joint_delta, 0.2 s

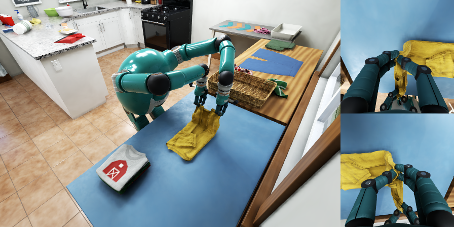R joints 134 36 -88 103 108 -75 3, 406 68 921, 0 6 -100, 0 100 6, 0, tips 0 -8 144, 12 4 146, -12 4 147. L joints 136 47 -103 87 -67 79 -28, 542 75 923, 0 7 -100, 0 -100 -7, 0, tips 0 6 145, 12 -4 147, -12 -6 147. Torso joints 386. Base. Camera 838 -640 1574, -52 54 -66, 73 68 -3

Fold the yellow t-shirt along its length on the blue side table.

R504528495522508510493500t500522487i500482490m500479489 L506476502482502511507501t500475485i500520489m500521489
